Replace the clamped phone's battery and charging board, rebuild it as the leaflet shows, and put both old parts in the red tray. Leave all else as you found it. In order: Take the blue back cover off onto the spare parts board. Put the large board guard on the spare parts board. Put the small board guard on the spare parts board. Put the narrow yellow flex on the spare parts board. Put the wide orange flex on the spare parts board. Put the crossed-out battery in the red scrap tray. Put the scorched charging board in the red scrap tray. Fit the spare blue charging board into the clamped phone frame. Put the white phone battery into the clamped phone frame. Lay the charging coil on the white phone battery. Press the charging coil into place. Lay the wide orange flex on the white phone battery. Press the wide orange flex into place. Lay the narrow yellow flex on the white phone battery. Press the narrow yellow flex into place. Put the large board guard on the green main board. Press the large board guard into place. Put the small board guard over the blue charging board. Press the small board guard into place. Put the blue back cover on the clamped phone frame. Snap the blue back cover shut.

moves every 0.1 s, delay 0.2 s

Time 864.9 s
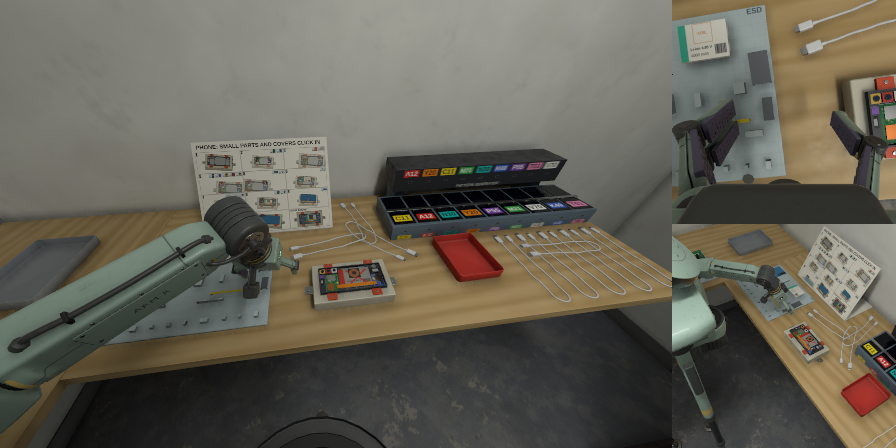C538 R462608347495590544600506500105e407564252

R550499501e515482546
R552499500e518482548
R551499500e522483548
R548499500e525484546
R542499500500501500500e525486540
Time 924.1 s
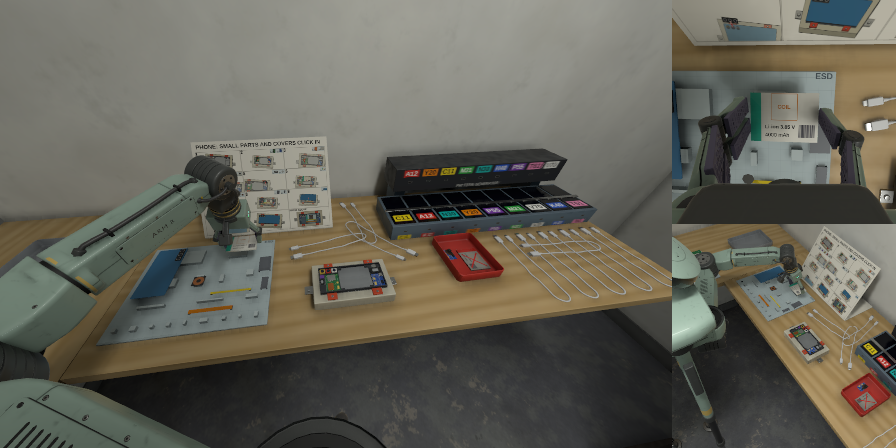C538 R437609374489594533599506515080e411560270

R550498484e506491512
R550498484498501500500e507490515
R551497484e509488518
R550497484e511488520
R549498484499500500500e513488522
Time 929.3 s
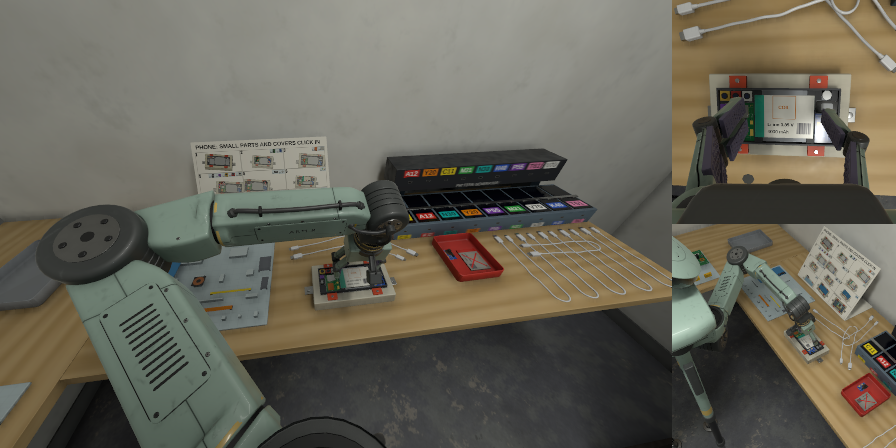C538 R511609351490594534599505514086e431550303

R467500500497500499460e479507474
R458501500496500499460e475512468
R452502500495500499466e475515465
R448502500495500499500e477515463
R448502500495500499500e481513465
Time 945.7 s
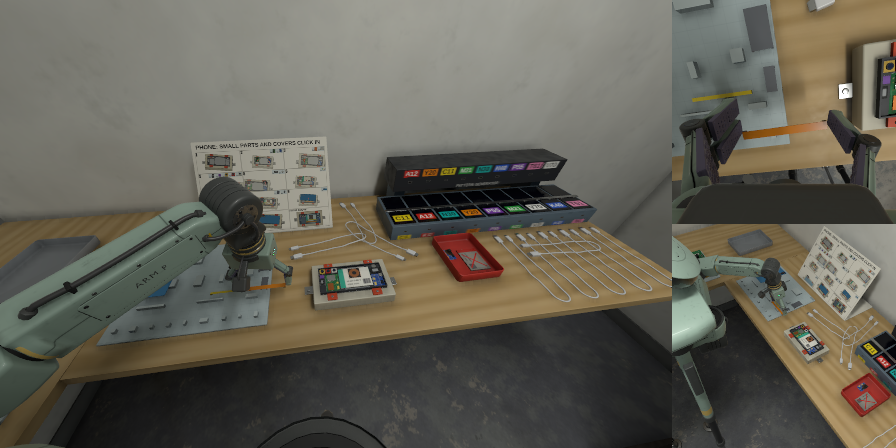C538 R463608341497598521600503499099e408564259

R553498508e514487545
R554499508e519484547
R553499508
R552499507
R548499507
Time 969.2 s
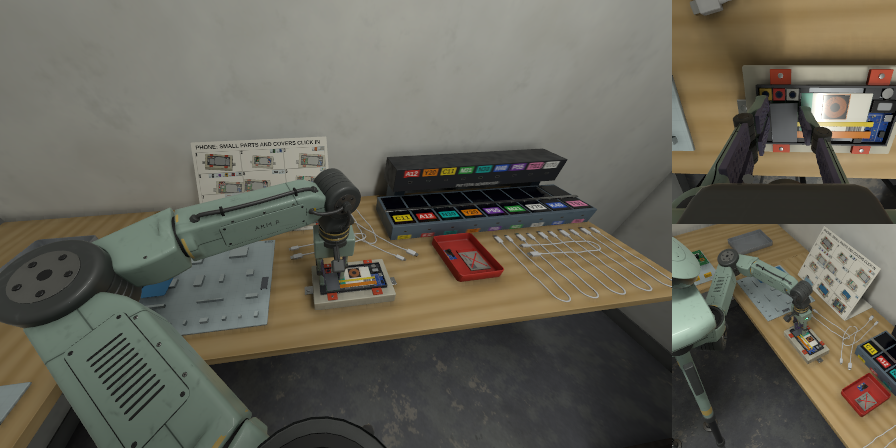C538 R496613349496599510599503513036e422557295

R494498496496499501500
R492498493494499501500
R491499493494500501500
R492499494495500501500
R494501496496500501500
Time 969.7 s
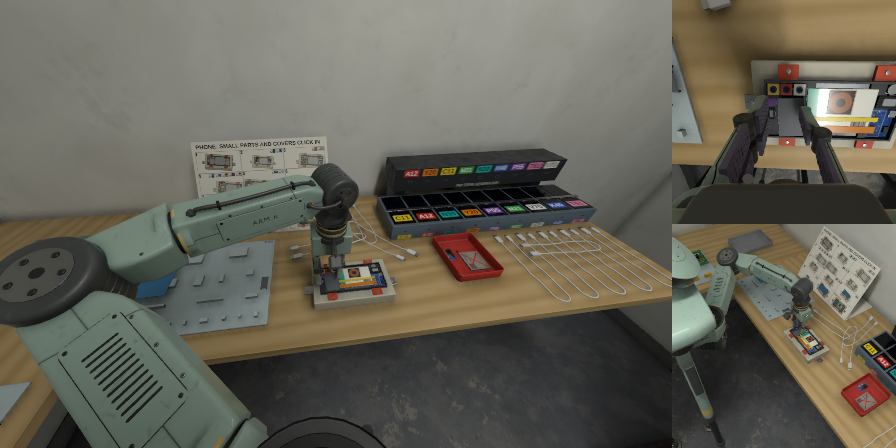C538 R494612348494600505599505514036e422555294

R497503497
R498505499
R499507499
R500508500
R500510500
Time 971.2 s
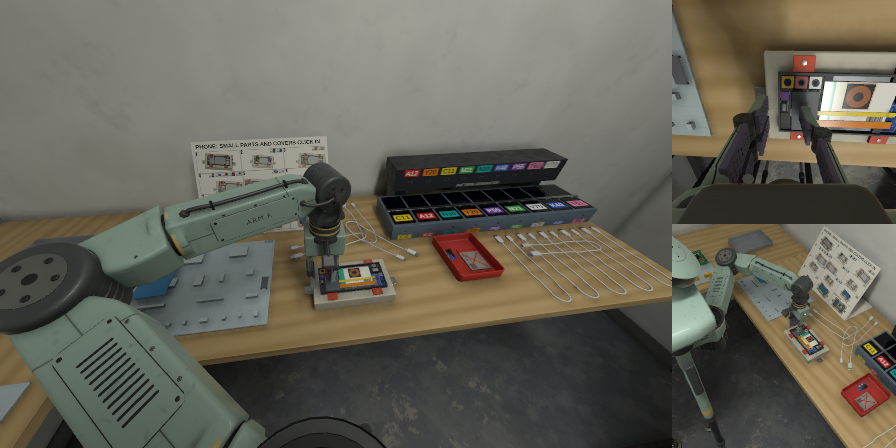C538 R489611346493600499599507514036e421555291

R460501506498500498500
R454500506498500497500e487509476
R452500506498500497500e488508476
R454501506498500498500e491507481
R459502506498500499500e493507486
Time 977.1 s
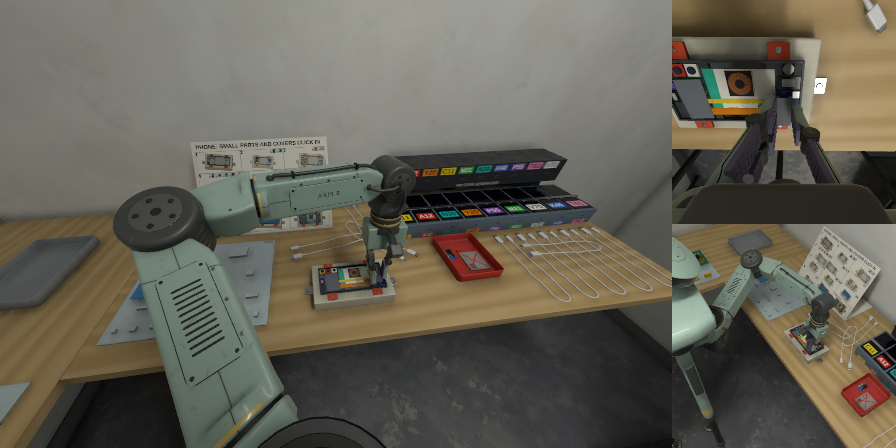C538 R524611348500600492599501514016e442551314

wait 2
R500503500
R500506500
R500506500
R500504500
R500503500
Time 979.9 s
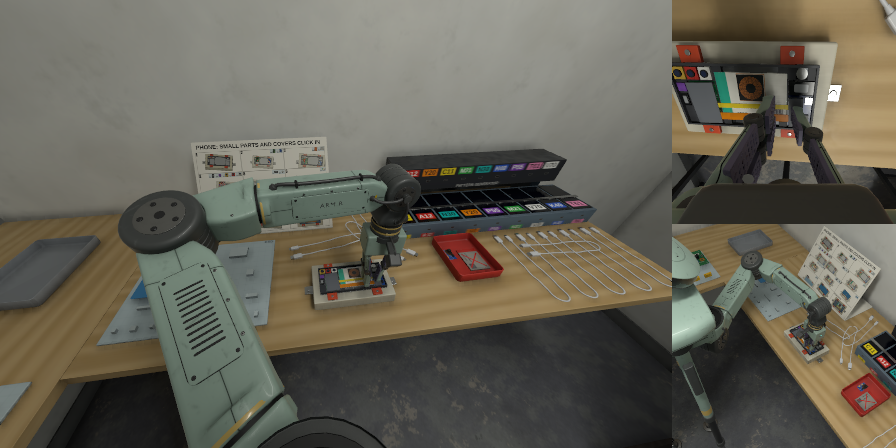C538 R521614348492600499599508514020e442553316

R497493500
R491487500
R483484501500501500540
R472486502500500499540
R463489503500500499540e475498475
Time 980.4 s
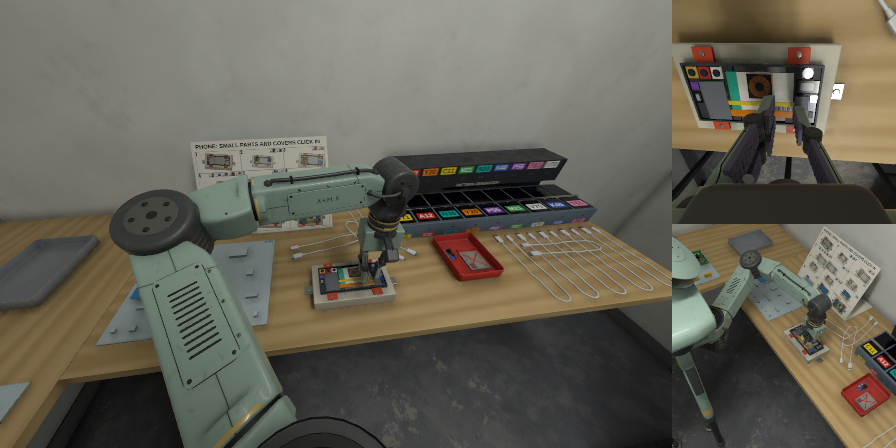C538 R518610348491600499599509514020e441551314

R456490504500500499540e473499471
R452489504500500500540e473502470
R449491505500500500540e474505469
R449492505500500500540e477506470
R450493504500500499500e479506469
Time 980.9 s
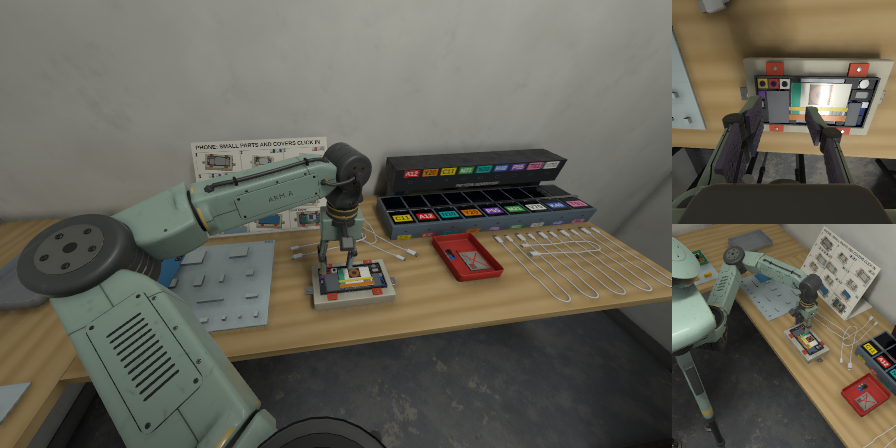C538 R496604350493600499599507514055e428552301

R450494504
R448495504
R450496504500500500500e487503474
R449497505e491490471
R449498505500500500500e494489475
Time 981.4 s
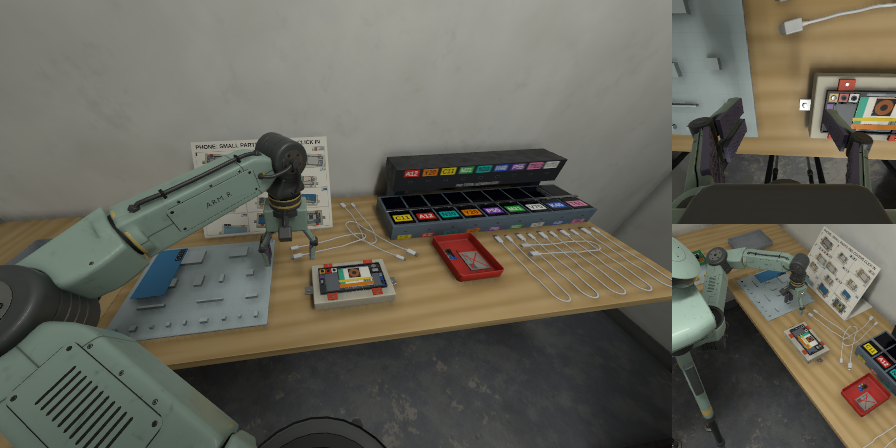C538 R468600352495600499599505513090e417556284

R449499504e493500480
R449501504500500500500e493506483
R449502504500500499500e494507486
R450503504e495508489
R449504505e496508492
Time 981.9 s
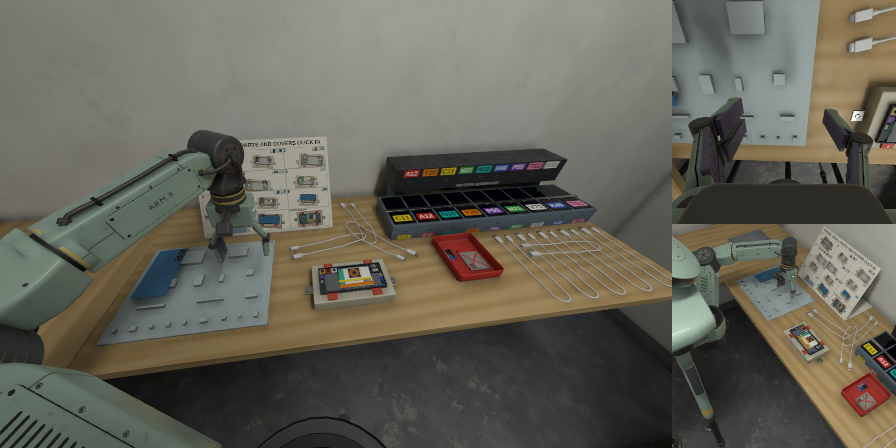C538 R441600354497600499599503513090e413555272

R450506505501500500500e497507495
R449507504e497507496
R449507504e498507500
R449508505500500500500e500506504
R451510505e501505507
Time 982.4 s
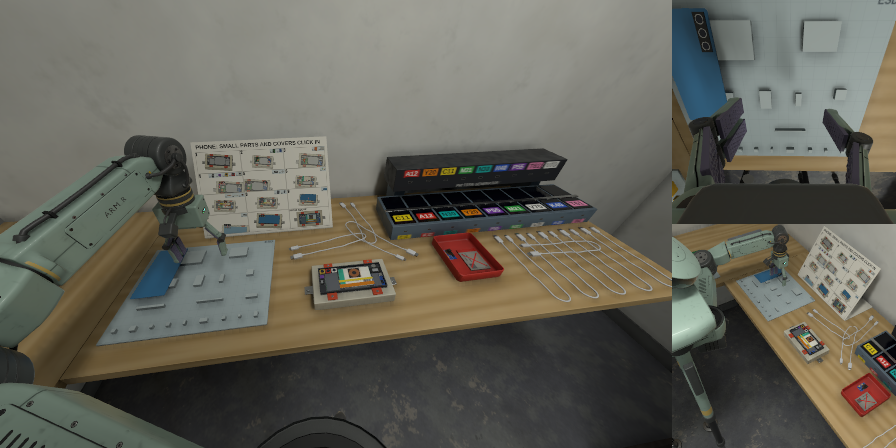C538 R413603356499600499599501513090e411559268

R452511505501500500500
R454511505501499500500
R462511504
R470511504
R482515503
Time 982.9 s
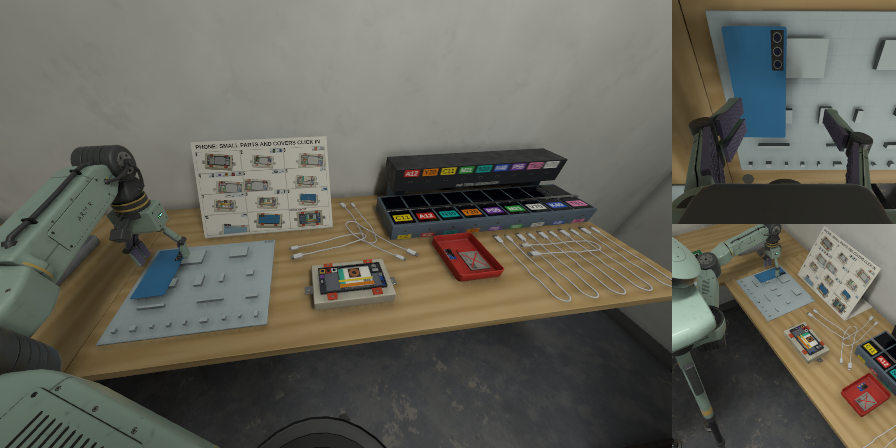C538 R385608358501600499599500514090e411564274

R491519502e499506502
R498517502
R500512501
R500508500500500500500
hold
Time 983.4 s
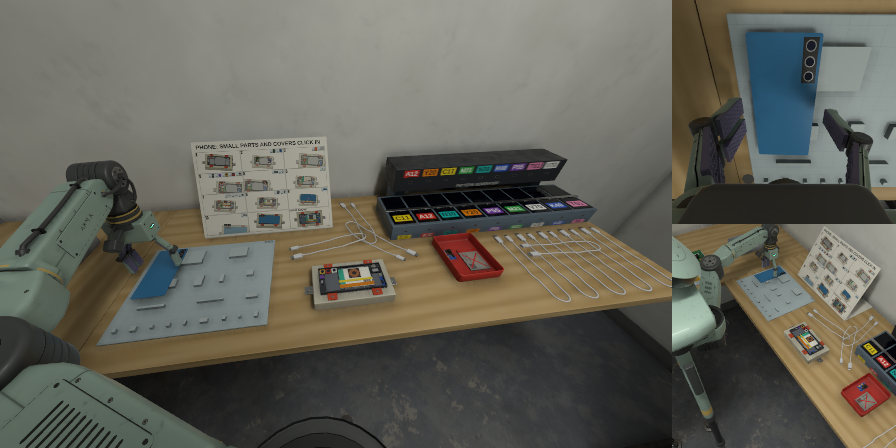C538 R380616359500600500599500514090e411567276

hold
hold
hold
R500504502501501500500
R500508504
R500510503
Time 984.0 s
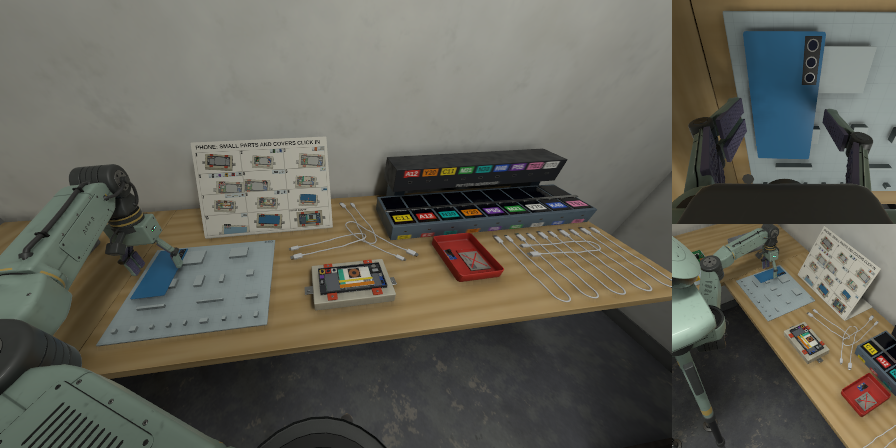C538 R380617359500600500599500514090e411568275

R500508502
R500505501
R500503500
hold
hold
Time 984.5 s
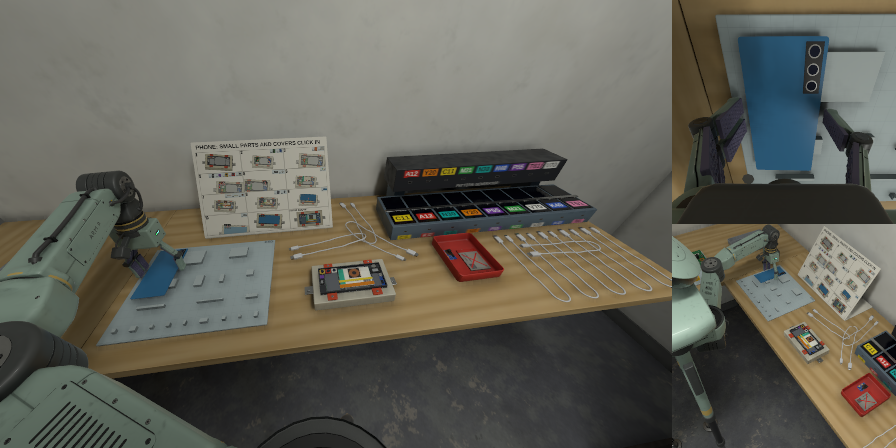C538 R380622361500600500599500513090e411571276

R500500500500500500482
hold
hold
hold
hold
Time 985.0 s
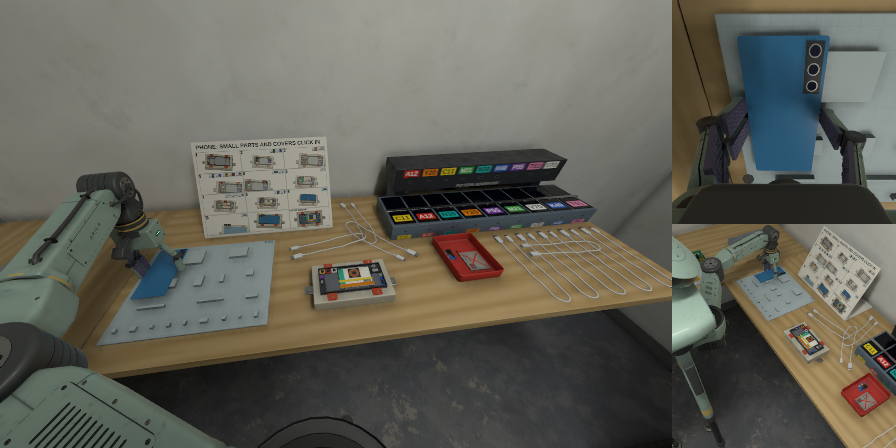C538 R380622361500600500599500513080e411571276

hold
hold
hold
R500493500
R500484500
R502474500
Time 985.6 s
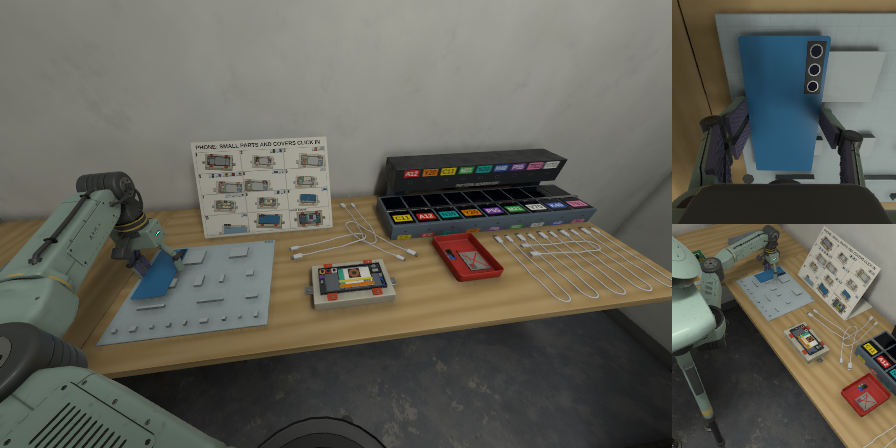C538 R380622360500600500599500513079e411570276

R505470500500498500500e503482502
R517474499500494500500
R530482497500489500500
R541487496500485500500
R547489496499483499500e499491488
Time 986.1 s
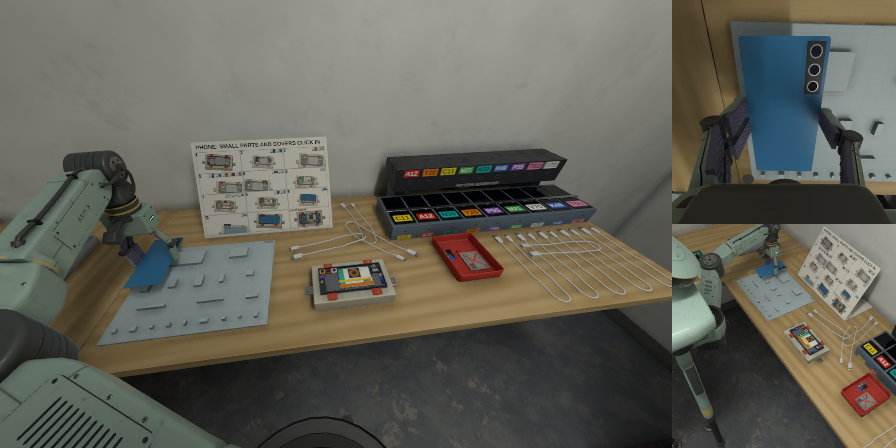C538 R383609360500600501599500517079e412564276

R551490496499483499500e500489490
R551491495500482499500e499493492
R551492495500482499500e500493494
R551493495500482498500e501493498
R552494496500482499500e503490501
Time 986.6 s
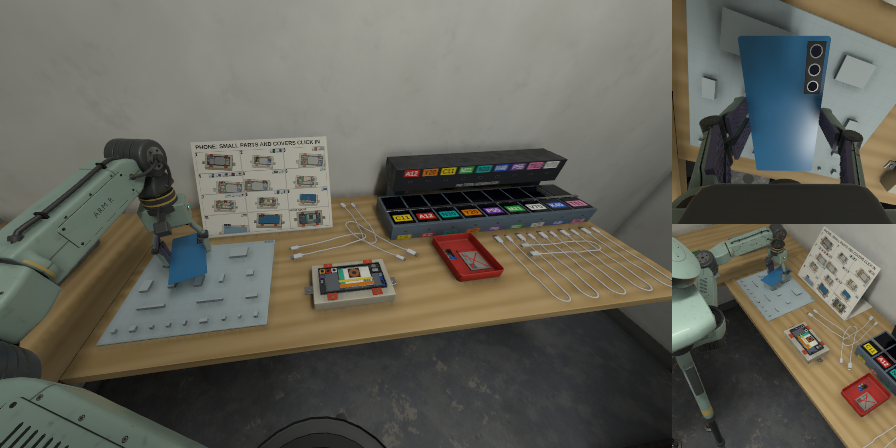C538 R410603358499600501587501549079e411559268

R551496496500482499500e504489504
R551497496500482499500
R551497496500482499500
R551498496500482499500e506490510
R552499496500482499500e508487512
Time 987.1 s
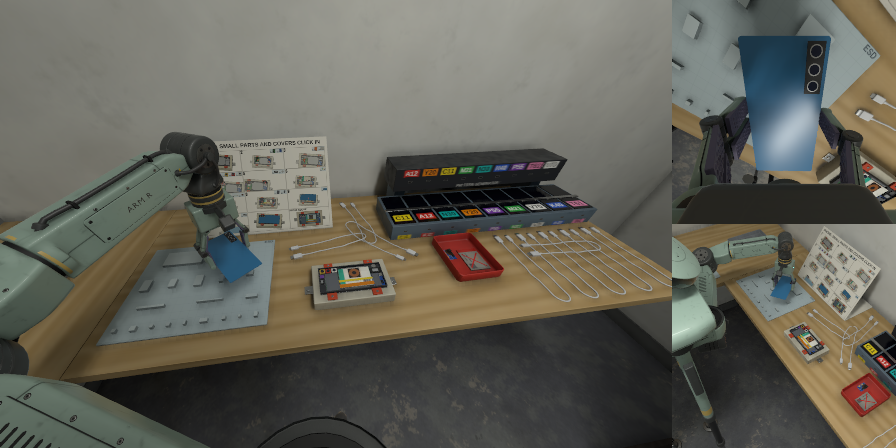C538 R435600356499600501569500573079e412554269

R551501496500482499500e509487514
R551502496500482499500e510488517
R551503496500482499500e511491520
R552504496500482499500e509502525
R550505496500483499500e510504527
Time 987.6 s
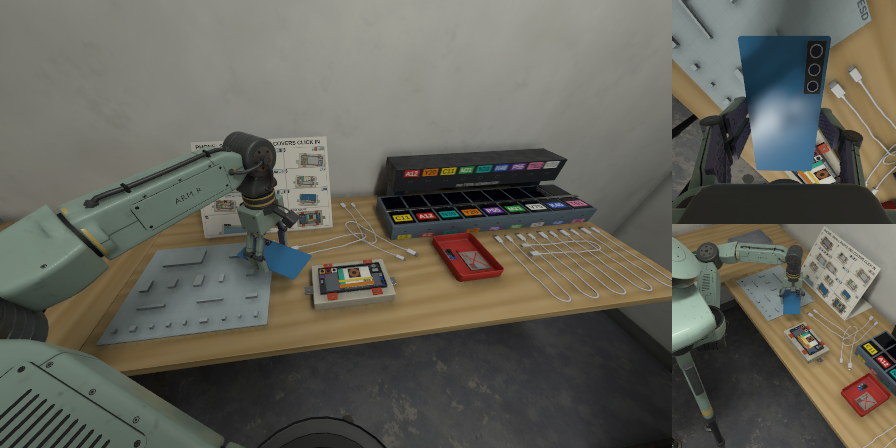C538 R466601353499600501537500593079e418547279

R551507496500482500500e514499528
R550507496500482500500e515505531
R548508496500483499500e516506531
R543508496500485499500
R536508496500487500500
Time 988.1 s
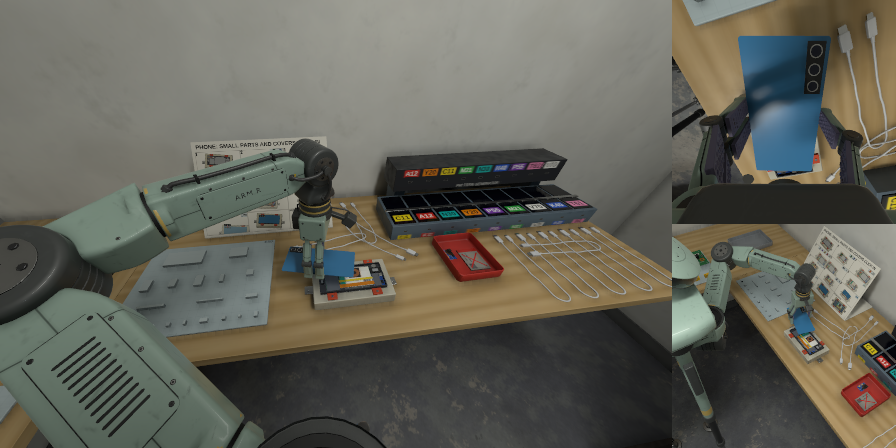C538 R490603351499600500508500600079e423548291

R525511498500491500500
R514515499500495499500
R506516500
R502513500
R500507500
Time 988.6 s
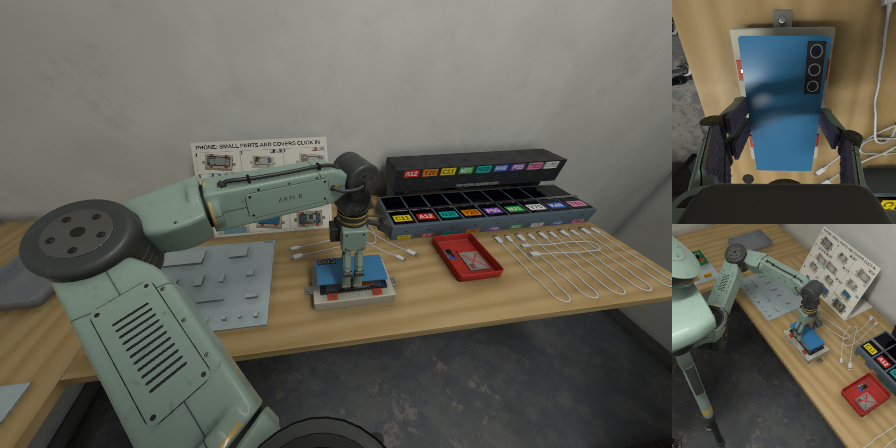C538 R507609350499600500487500599079e431548302

hold
hold
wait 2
R499504500500499500500
R499507500
R500506500
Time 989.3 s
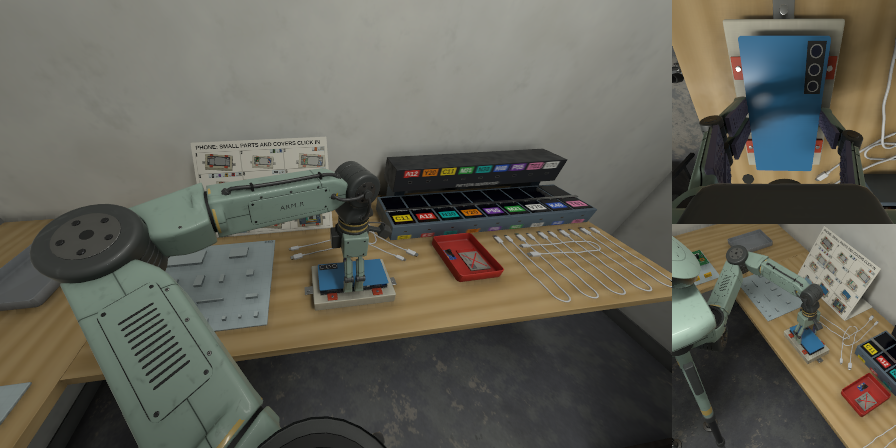C538 R507613350499600500487500599079e430550303

R500504500
hold
R500502500
hold
hold
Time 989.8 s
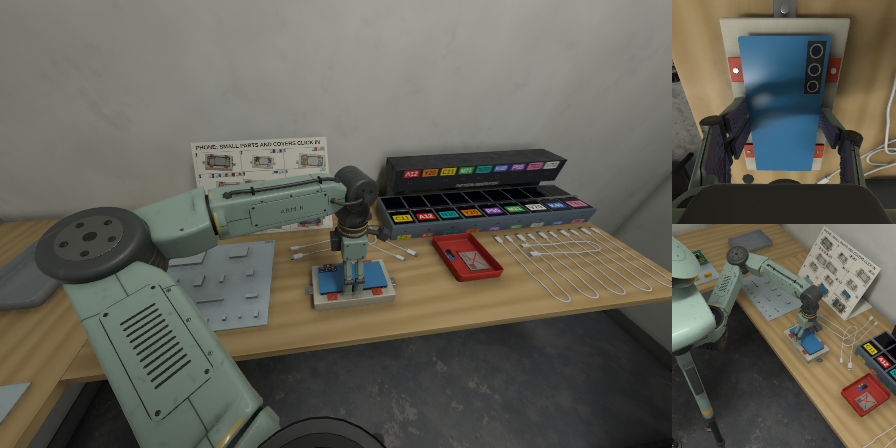C538 R507615350500600500486500599079e430551303

R500500500500500500500
hold
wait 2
R500500500500500500510
R500500500500500500507
hold
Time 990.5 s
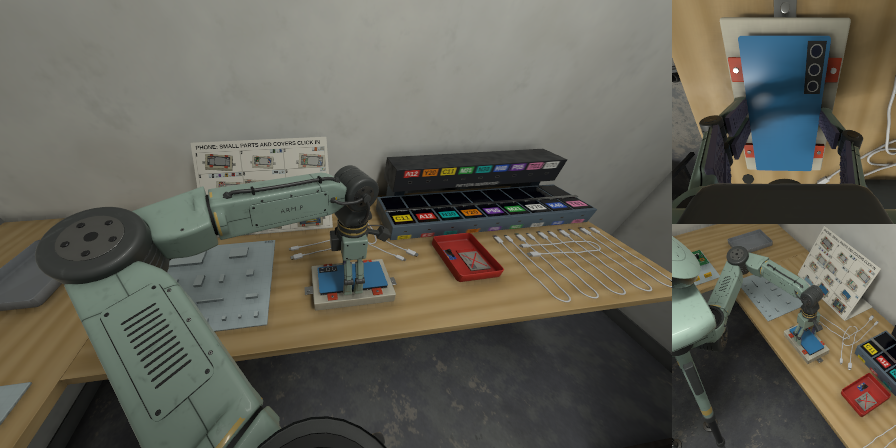C538 R507615350500600499486501599079e430551303

hold
R500499500
R501495500501500500500
R501492500501500500464
R502493500
R503495500
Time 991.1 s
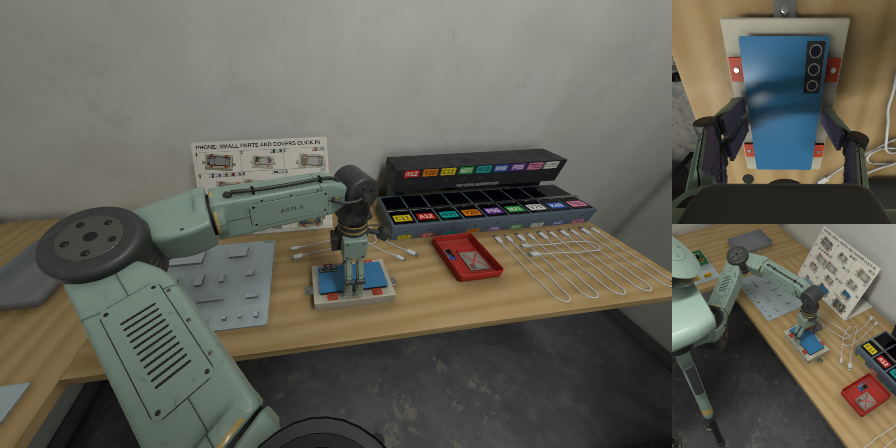C538 R507614350500600500486500599085e430550303

R503499500
R501503500
R500507500
R500510500
R500513500
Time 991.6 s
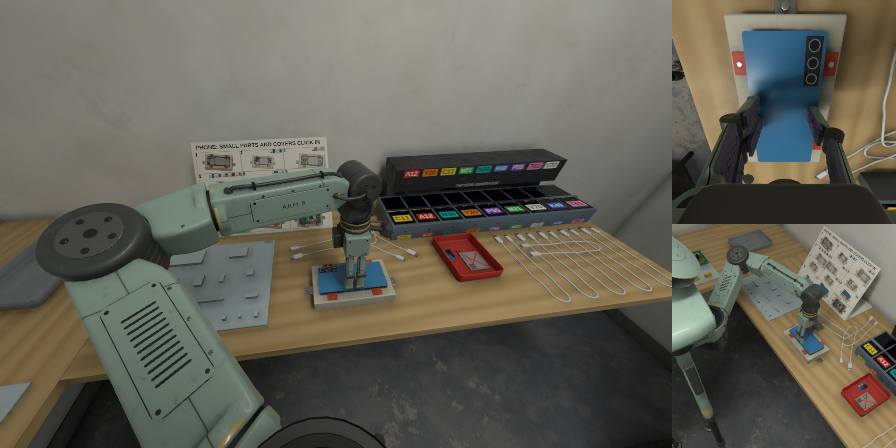C538 R508613350500600500486500599050e431550303

R500516500
hold
hold
hold
R500508500
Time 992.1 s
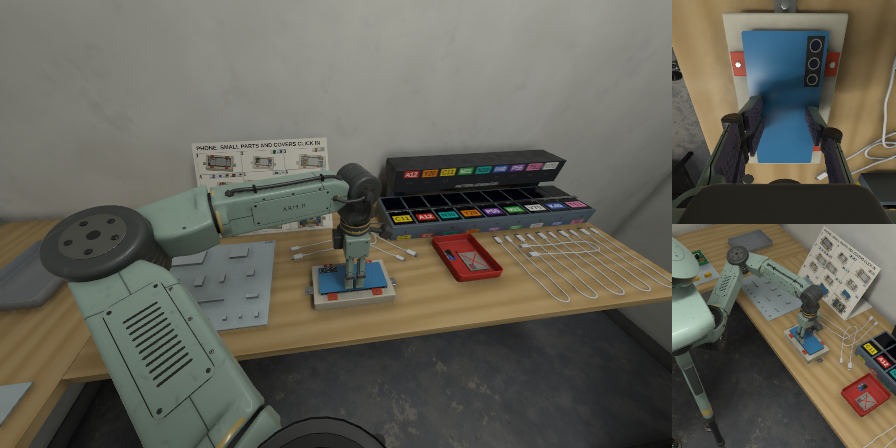C538 R508614350500600500486500599051e431551304

R500500500
R500486500
R500470499500499500530e503484495
R501460495e503479492
R502459491500500500500e502480491
R502465488e501484491
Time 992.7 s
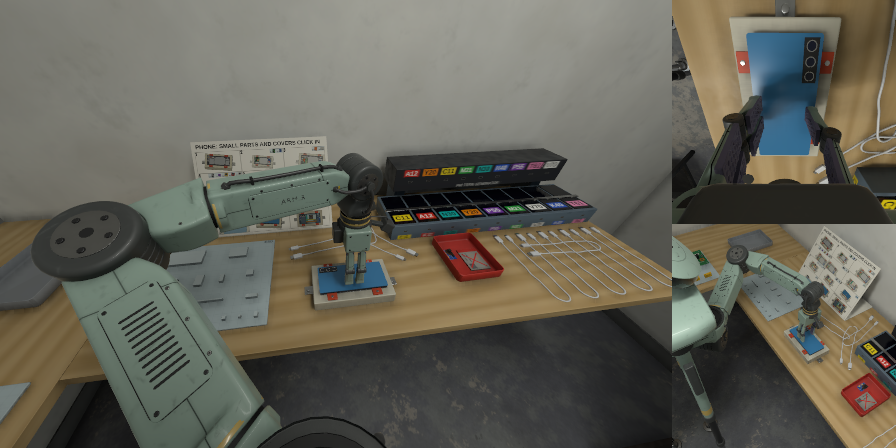C538 R508605350500600500486500599051e432545302

R501474489
R501482491
R501488494
R500494497
hold
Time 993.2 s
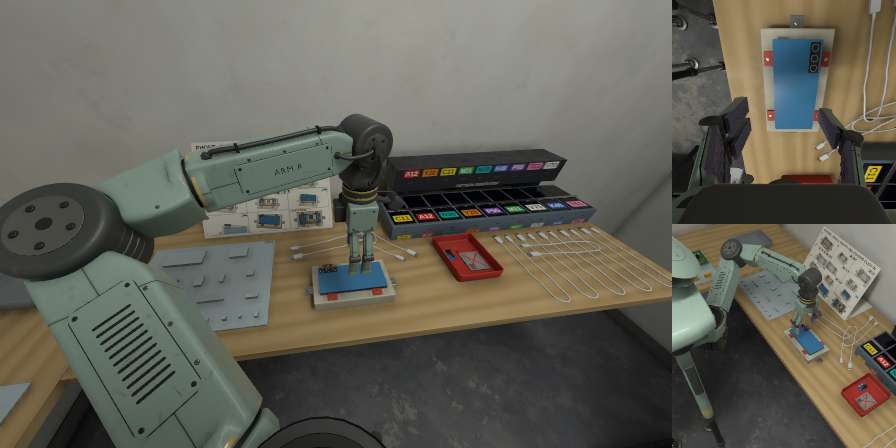C538 R509591344500600500486500599080e432540298

hold
hold
hold
hold
hold
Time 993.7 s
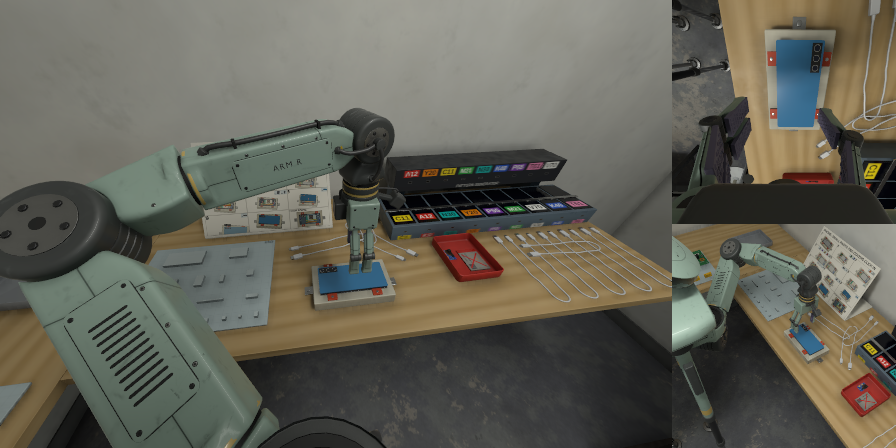C538 R509589344500600500486500599080e432540298

hold
hold
hold
hold
